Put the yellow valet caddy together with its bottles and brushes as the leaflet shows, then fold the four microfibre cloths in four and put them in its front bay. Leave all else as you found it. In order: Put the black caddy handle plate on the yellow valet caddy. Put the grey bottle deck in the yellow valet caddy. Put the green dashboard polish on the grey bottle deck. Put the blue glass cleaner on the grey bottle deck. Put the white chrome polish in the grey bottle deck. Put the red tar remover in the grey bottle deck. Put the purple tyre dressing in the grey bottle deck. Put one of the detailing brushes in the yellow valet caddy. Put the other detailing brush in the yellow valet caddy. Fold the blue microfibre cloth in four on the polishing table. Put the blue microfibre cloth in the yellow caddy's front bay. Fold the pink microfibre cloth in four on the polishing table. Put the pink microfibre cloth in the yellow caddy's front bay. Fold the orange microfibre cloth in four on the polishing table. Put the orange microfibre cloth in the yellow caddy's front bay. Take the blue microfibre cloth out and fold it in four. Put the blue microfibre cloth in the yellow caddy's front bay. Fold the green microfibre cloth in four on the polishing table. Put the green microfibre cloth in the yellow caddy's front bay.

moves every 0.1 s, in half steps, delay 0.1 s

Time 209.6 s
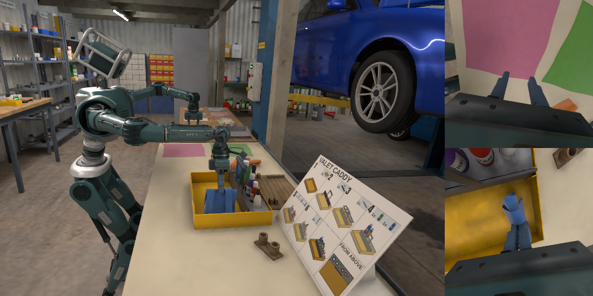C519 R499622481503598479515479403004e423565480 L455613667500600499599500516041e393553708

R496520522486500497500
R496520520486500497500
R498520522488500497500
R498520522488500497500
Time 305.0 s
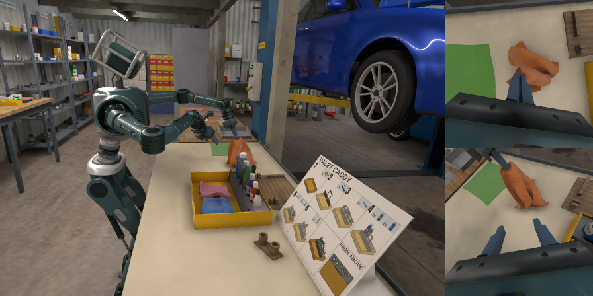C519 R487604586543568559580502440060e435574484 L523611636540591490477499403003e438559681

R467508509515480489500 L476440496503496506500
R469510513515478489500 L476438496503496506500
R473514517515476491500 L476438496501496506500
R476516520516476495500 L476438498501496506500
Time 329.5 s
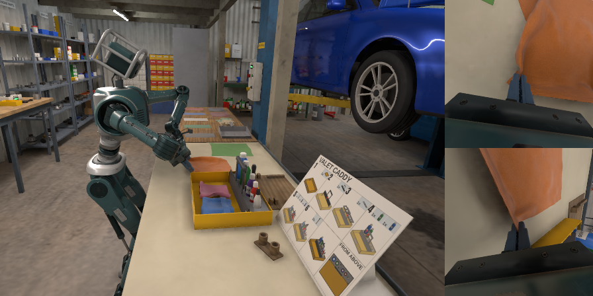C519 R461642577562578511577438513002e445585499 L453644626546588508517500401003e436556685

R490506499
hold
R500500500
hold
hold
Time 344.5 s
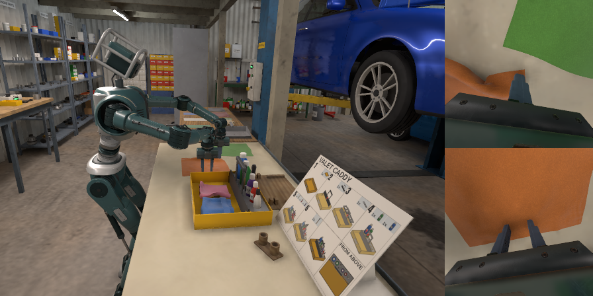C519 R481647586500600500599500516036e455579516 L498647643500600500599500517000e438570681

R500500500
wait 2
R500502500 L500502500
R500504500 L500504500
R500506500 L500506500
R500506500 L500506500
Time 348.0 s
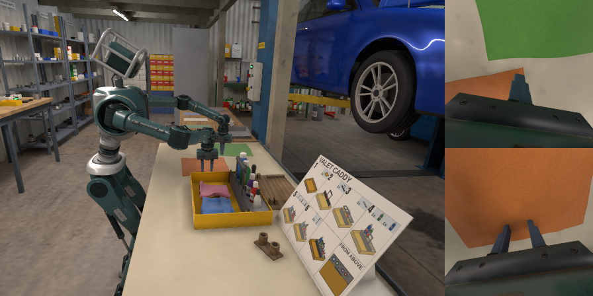C519 R481648586500600500599500516036e455580516 L502642647500600500597500476000e438569681

L464490485500484500500
L456486482502480500500
L454488484502478502500
L456486482500478502500
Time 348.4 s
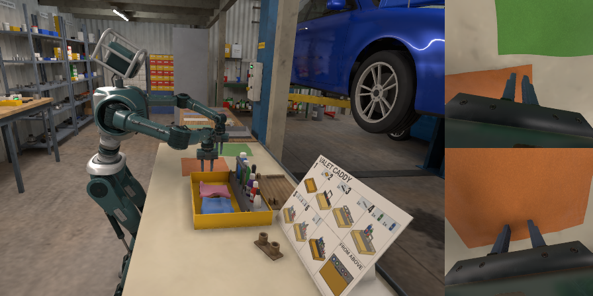C519 R481648586500600500599500516036e455580516 L496640644500600500599500485018e436567685

L456488482500480500500
L456492482500482500500
L456500482500482500500
L454506484500482502500
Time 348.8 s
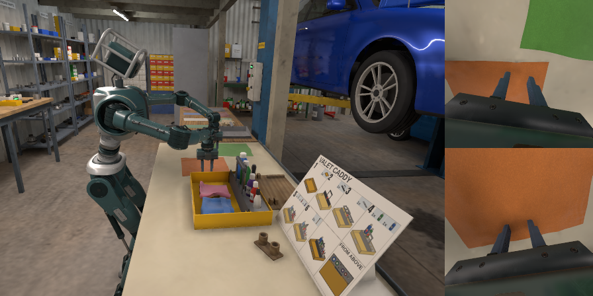C519 R481648586500600500599500516036e455580516 L487638640501600501600499500036e434564690

L454508484500482502500
L454508484500482500500
L458508484500484500500
L473506489
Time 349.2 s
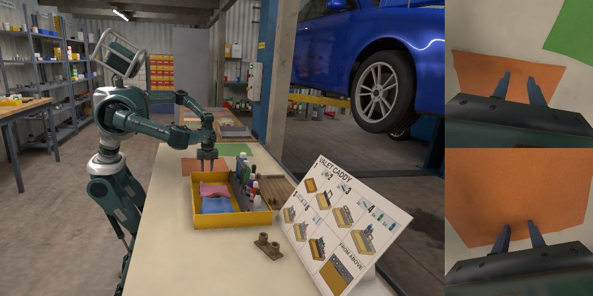C519 R481648586500600500599500516036e455580516 L477639637500600501599500513036e432563693

hold
hold
hold
hold
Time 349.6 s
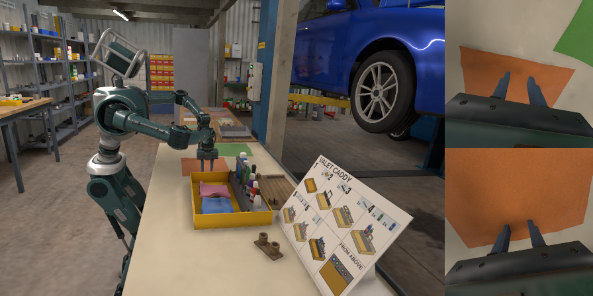C519 R481648586500600500599500516036e455580516 L474640636500600501599500517036e432563693

L500510500
L498518500
L496524500498498500500
L498524500
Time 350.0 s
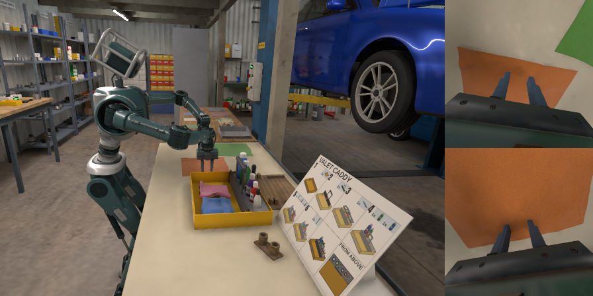C519 R481648586500600500599500516036e455580516 L474642636500600501599500517036e432564693

L498524500
L498520500
L498514500
hold
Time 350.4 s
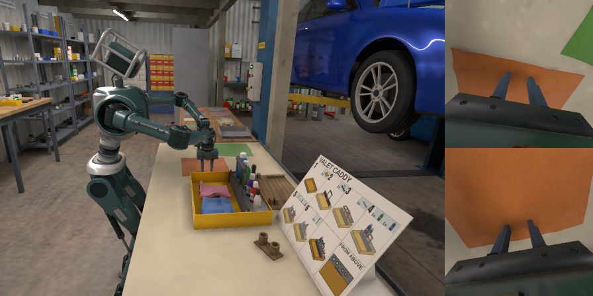C519 R481648586500600500599500516036e455580516 L473647636500600500598500517036e432567693

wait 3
R500506500 L500504500
L500506500
L500508500
L502508500
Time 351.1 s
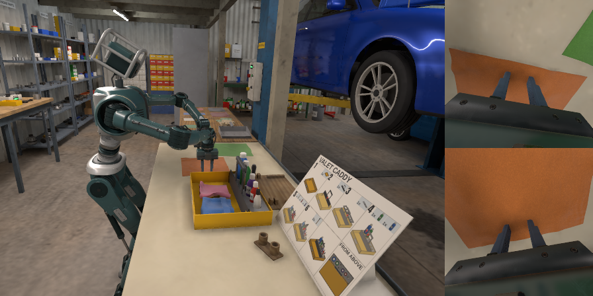C519 R481648586500600500599500516036e455580516 L473647636500600500598500517036e432567693

L500510500
R500508500 L500510500
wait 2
R500506500500500502497 L500510500500502502497
L500508500
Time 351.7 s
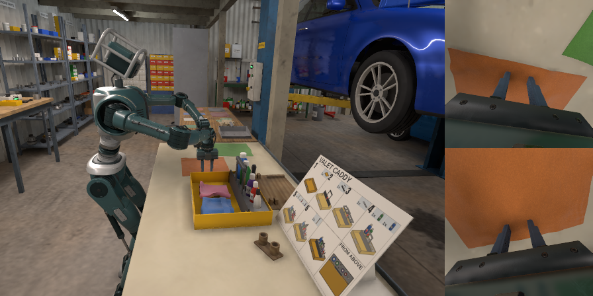C519 R481648586500600500599500516036e455580516 L473648636501600500598499518036e432567693

R500508500500500500497 L500508500498500502497
R500508498500500500497
R500506498500500500497 L498506500500500502497
R500506498498500500497
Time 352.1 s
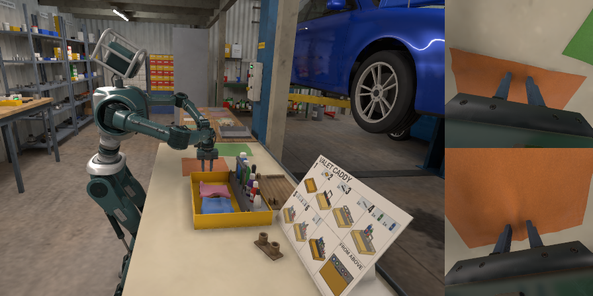C519 R481648586500600500599500516029e455580516 L473648636500600500599500517029e432568693

R500508498498500500497 L498508500500500502497
R500506500500500500497
R500506500500500502497 L498508500498500500497
R500508500500500502497
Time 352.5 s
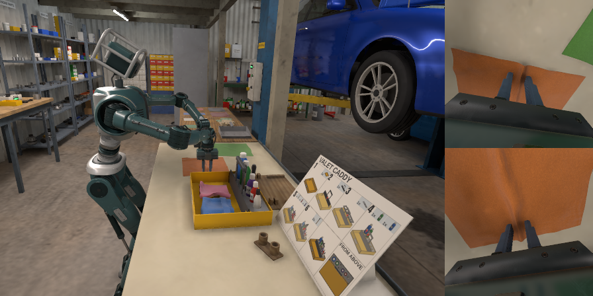C519 R481648586500600500599500516024e455580517 L473648635500600500599500517023e432567693

R500508500500500500497 L498508500500500502497
R500506498500500500497
R500506498500500500497 L498508502500500502497
R500508498500500500497
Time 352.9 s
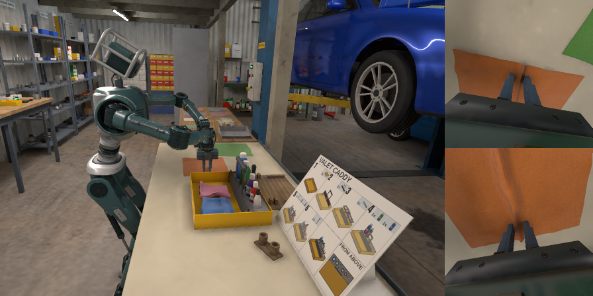C519 R481648586500600500599500516018e455580517 L473648635500600500599500517018e432568693

R500508500500500500497 L498506502500500502497
R500508498500500502497
R500506498500500502497 L500508500500500502497
R500506498498500500497
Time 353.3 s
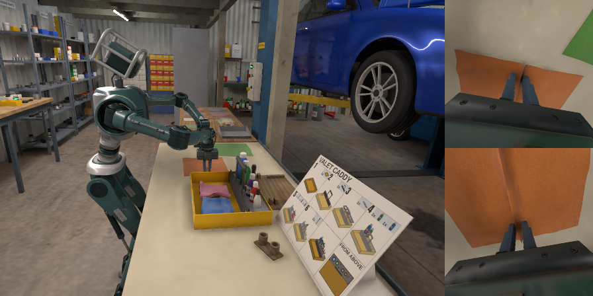C519 R481648586500600500599500516013e455580516 L473648636500600500599500517013e432568693

R500508500498500500497 L498508500500500500497
R500508500500500500497
L498508500500500502497
R500506498500500500497
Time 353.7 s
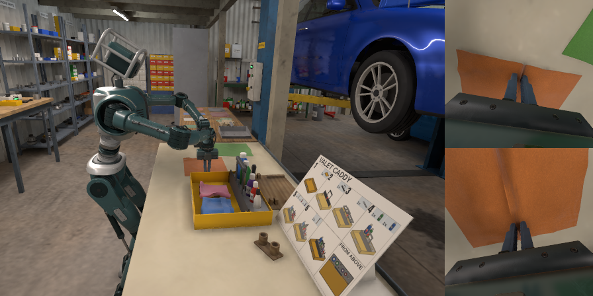C519 R481648586500600500599500516009e455580517 L473648636501600500599499517006e432567693

L498508500500500502497
R500508500500500500497
hold
hold
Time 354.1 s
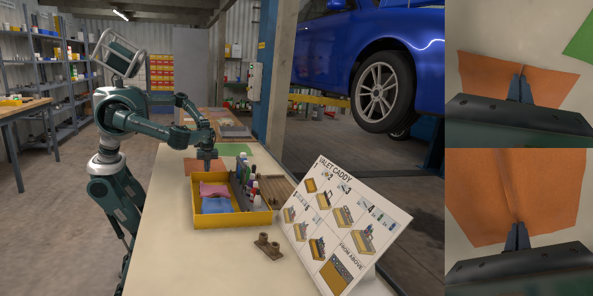C519 R481648586500600500599500516002e455580516 L473648635500600500599500517002e432568693

R500506498500500502506
L498508500498500500506
hold
R500508500
L498508500500500502500
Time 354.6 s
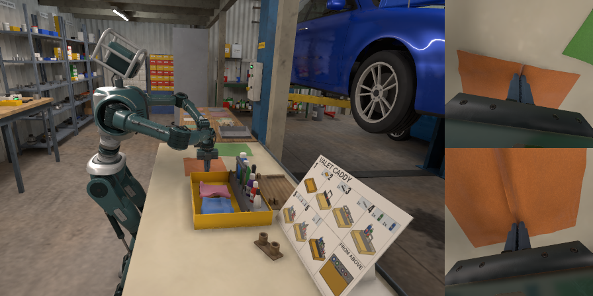C519 R481648586500600500599500516002e455580516 L473648636501600499599500517003e432568693

hold
hold
R500486500500500500490 L500486500500500502490
R500466500 L500466502
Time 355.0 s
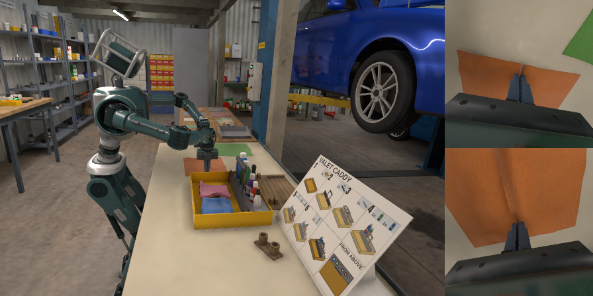C519 R481648586500600500599500516002e455580516 L473648635500600500599500517003e432568693

R502450500 L502450502
R500446500 L498448500
R500448500 L500448500
R500448502 L500450500
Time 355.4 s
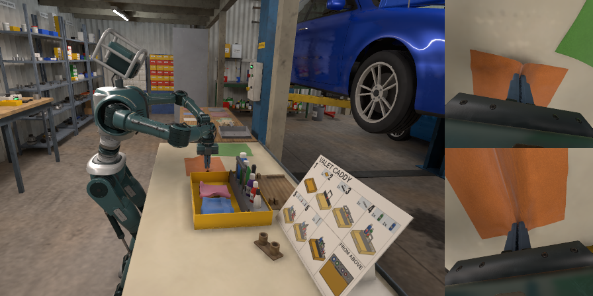C519 R481639586500600500599500516002e455577515 L473639636500600500599500517002e432563694

R500448502 L502448500
R500450502 L502450500
R504450502 L506448499
R506450501 L506450501
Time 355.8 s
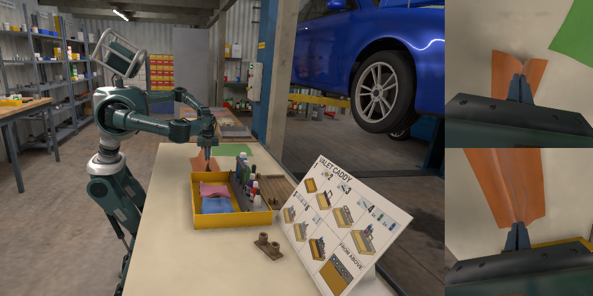C519 R481629586500600500599500516002e456572515 L473628636500600500599500517002e431558695

R506448501e505470508 L508450501
R508450501 L508450501e499474494
R518456504 L518456504
R529462505 L531462505
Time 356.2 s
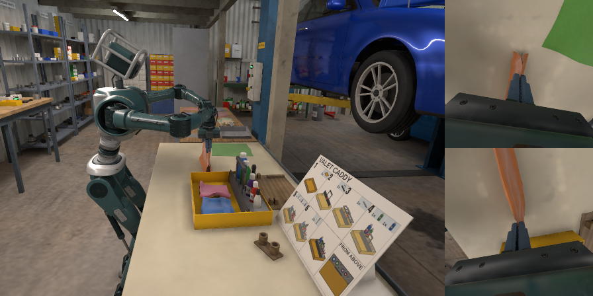C519 R483618586500600500599500516002e457567516 L475618636499600500599501517002e430554695

R539470506 L539472506
R543476508 L543476506
R545486508 L545488508
R549494509 L549494509
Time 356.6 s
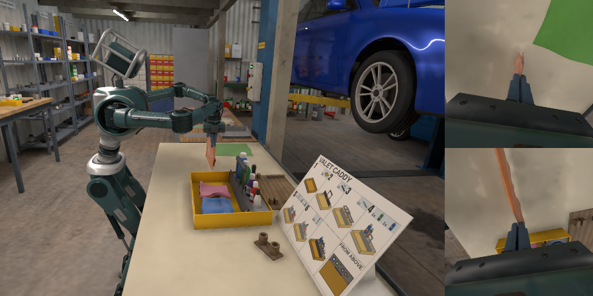C519 R490611587499600500599501516002e458563520 L482611637499600500599501517002e432551692

R551500509 L551500509
R551502509 L551504509
R549508507 L549510507
R545512508500500498500 L545512508
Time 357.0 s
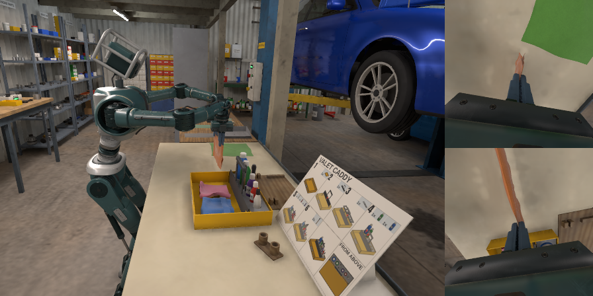C519 R500611589499600500599501516002e459563527 L492610639499600500599501517002e435552686

R529510505 L529508505
L510504503
hold
hold
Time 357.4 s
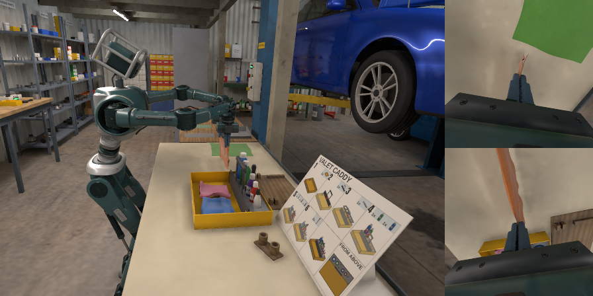C519 R506612590500600500599500517002e460564531 L499612640499600500599501517002e437554682

hold
hold
hold
hold
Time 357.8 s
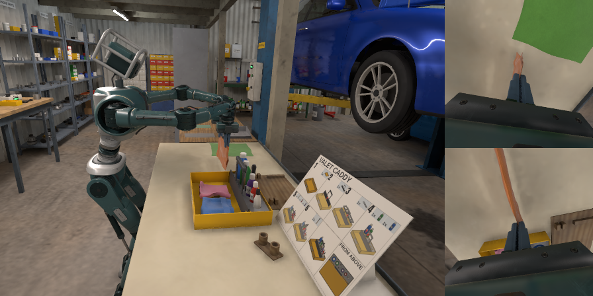C519 R506612590500600500599500517002e460564531 L499612640499600500599501517002e437554682

hold
hold
hold
hold
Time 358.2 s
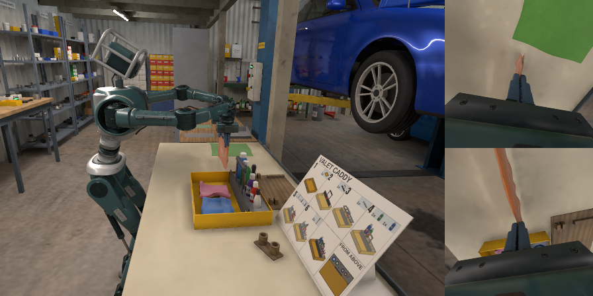C519 R506612590500600500599500516002e460564531 L499612640499600500599501517002e437554682

hold
hold
hold
hold
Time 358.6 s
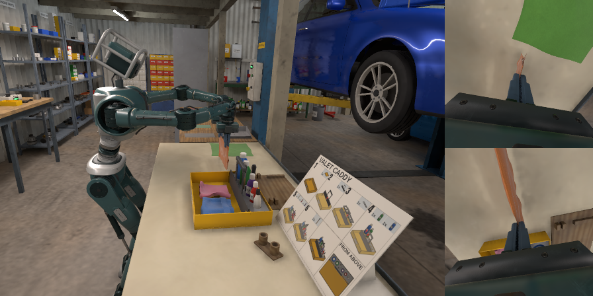C519 R506612590500600500599500516002e460564531 L499612640499600500599501517002e437554682

hold
hold
hold
hold
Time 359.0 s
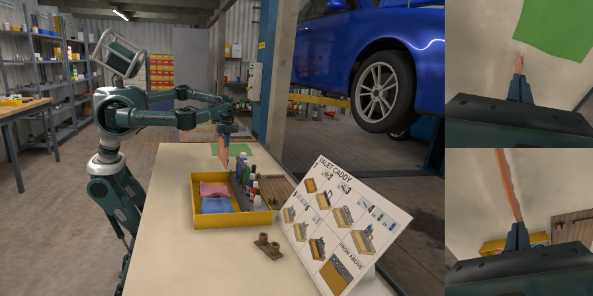C519 R506612590500600500599500516002e460564531 L499612640499600500599501517002e437554682

hold
hold
hold
hold
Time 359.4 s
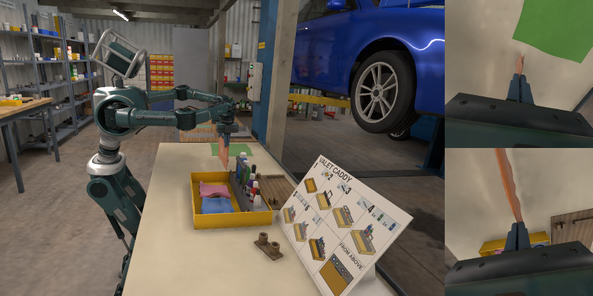C519 R506612590500600500599500516002e460564531 L499612640499600500599501517002e437554682

hold
hold
hold
hold
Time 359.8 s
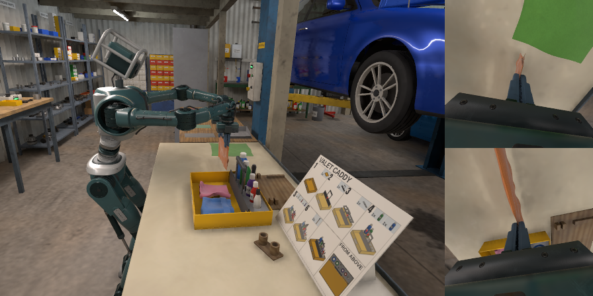C519 R506612590500600500599500516002e460564531 L499612640499600500599501517002e437554682

hold
hold
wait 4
R492508499 L492508497
R484518496 L482518496
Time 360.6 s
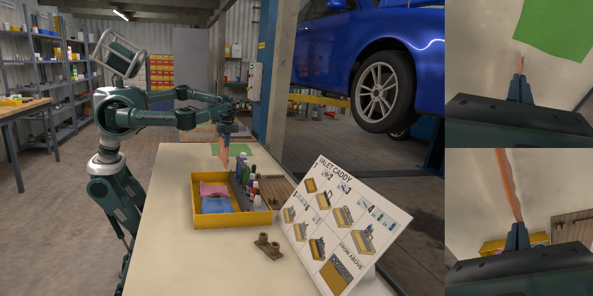C519 R506612590500600500599500516002e460564531 L499612640499600500599501517002e437554682

R477524494 L476522496
R475522494500498502500 L476522496
R474520496 L475520494
R473518494 L473518494
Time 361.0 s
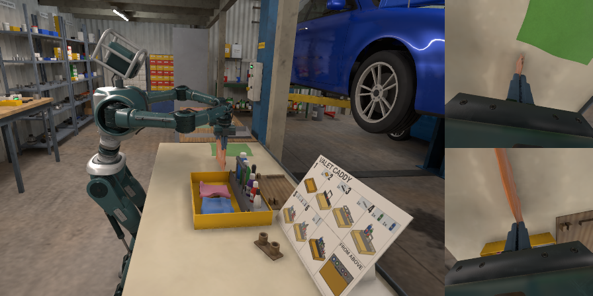C519 R502616589500600500599500517002e460566528 L494616639500600500599500517002e436555685

R473516494500500498500e496500478 L471516495502502498500
R473516494 L474516496502500496500
R474516496502500496500 L474514496501500494500
R474516496501500494500 L474516496499500494500
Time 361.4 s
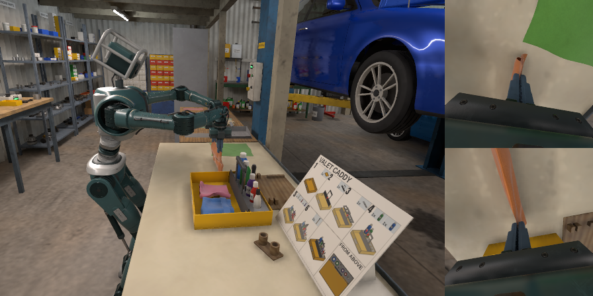C519 R496620588501600500598499517002e459567523 L489620638501600501599499517002e434556689

R473516494501500494500 L473516494501500494500
R473516494501500494500 L473516494501500494500e491496515
R475518494501500492500 L476516496501500490500e490494517
R478518496503500488500 L478518496501500488500e490498517
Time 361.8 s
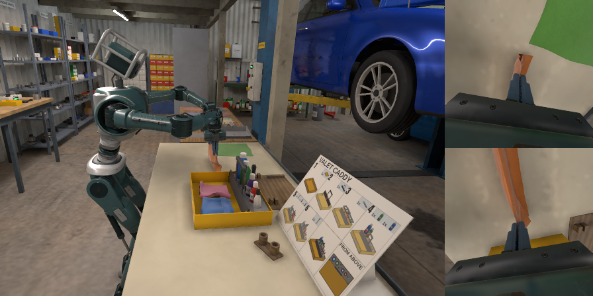C519 R491623588506600501598494517002e457569518 L483623637506600501598494517002e432556693

R478520496503500486500 L478520498503500488500e491498513
R480520496503500486500 L478518496503500486500
R480520496503500486500 L480518496503500486500
R478518496503500486500 L478518496503500486500
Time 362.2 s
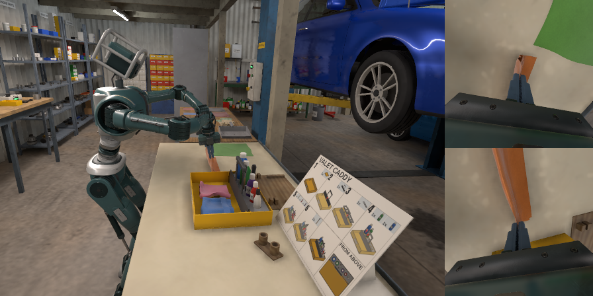C519 R486627587515599503597485517002e456570514 L479627636515599503597484516002e430555696

R478520496503500486500 L478520496503500486500
R480520496502500484500 L480520496502500484500
R480520496502500484500 L480520496502500484500
R482520496502500482500 L480520498504500482500
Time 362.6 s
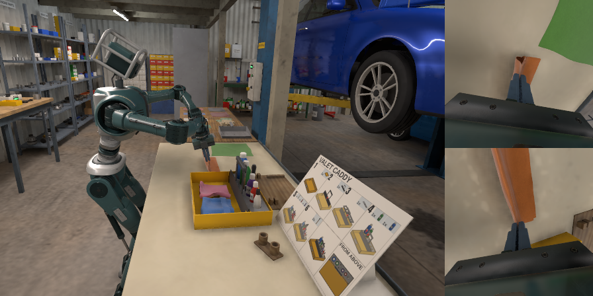C519 R482631586526596505595474516002e454573510 L474631636526596504595473516002e429556698

R482520496502500482500 L482520498504500482500
R480520498504500482500 L482520498504500482500
R482520496504500482500 L482520498504500482500
R482522496502500482500 L480522498504500482500
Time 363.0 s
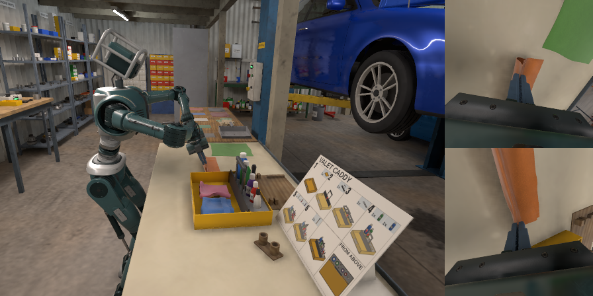C519 R478635585538592507591461516002e452576507 L470635635539592507591461515002e429558698

R482522496502500482500 L480522496504500482500
R482520496502500482500 L482520496502500482500
R482520496502500482500 L482520498502500482500
R480520496502500482500 L480520498504500482500
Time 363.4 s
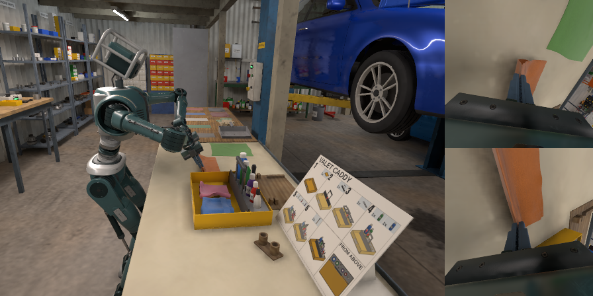C519 R474639584550586509585449515002e451580506 L466639634551586509585449514002e430562697

R478518498502500482500 L478518496504500484500
R480516496502500484500 L480514496503500486500
R488510497 L488510497501500490500
hold
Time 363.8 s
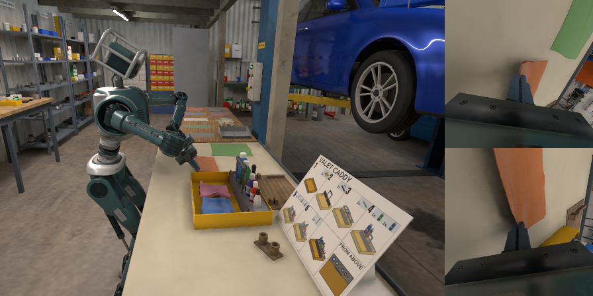C519 R469643584561579510578438513002e449585506 L462643634561579510578439513002e431567695

R500500500 L500500500
hold
hold
hold
hold
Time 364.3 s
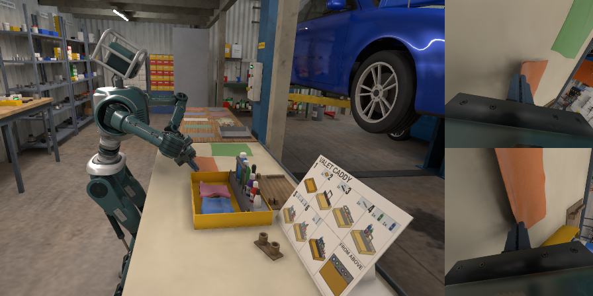C519 R469644584561578510577438513002e449585506 L461643633562578510577437513002e431568695

hold
hold
R500500500502500500520 L500500500500500500520
hold
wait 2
